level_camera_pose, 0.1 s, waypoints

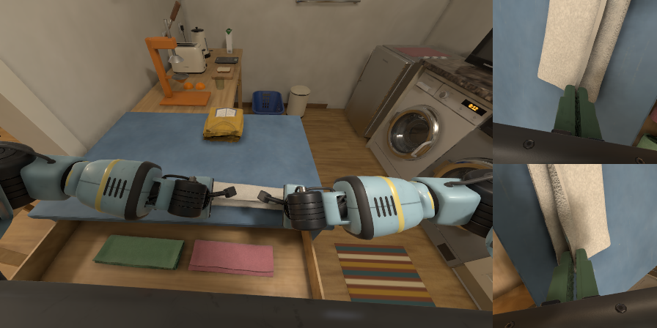R 129 494 270, 3 85 53, 8 -53 85, 6. L -121 495 298, 2 85 53, -7 53 -85, 3. Base. Head 3 48. Camera 1334, 0 74 67, 100 0 0
R532624318503585553508447585006 L470624324502585553493553415003 B500500500 E500500

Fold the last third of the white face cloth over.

R532624317503585553508447585007 L470624324502585553493553415000 B500499500 E501500
